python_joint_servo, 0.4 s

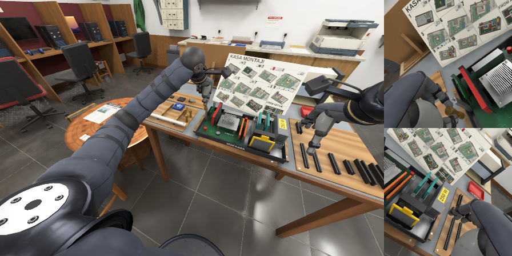R joints 105 47 -80 119 -106 92 -109, 499 -151 996, 0 0 -100, 100 0 0, 96, tips 15 -12 123, 21 106 124, 4 106 125, -13 107 122, -28 104 102. L joints 70 35 -42 100 47 -101 42, 607 201 958, 1 0 -100, -100 -2 -1, 3, tips 15 -35 124, 15 -61 125, 7 -45 63, -10 -42 56, -22 -42 51. Torso joints 545. Base. Camera 125 36 1263, 66 32 -68, 44 -90 0
right.servo_j([1.840, 0.816, -1.392, 2.074, -1.841, 1.606, -1.911])
right.gripper.move(0.096)
right.move_thumb(0.015, -0.012, 0.123)
right.move_index(0.021, 0.106, 0.124)
right.move_middle(0.004, 0.106, 0.125)
right.move_ring(-0.013, 0.107, 0.122)
right.move_little(-0.028, 0.104, 0.102)
left.servo_j([1.230, 0.613, -0.738, 1.742, 0.821, -1.769, 0.725])
left.gripper.move(0.003)
left.move_thumb(0.015, -0.035, 0.124)
left.move_index(0.015, -0.061, 0.125)
left.move_middle(0.007, -0.045, 0.063)
left.move_ring(-0.010, -0.042, 0.056)
left.move_little(-0.022, -0.042, 0.051)
torso.move(0.545)
base.move(0.000, 0.000, 0.000)

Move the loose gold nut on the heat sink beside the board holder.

left.servo_j([1.093, 0.821, -0.643, 1.762, 0.887, -1.639, 0.581])
left.gripper.move(0.000)
left.move_thumb(0.017, -0.046, 0.120)
left.move_index(0.017, -0.051, 0.122)
left.move_little(-0.021, -0.042, 0.051)
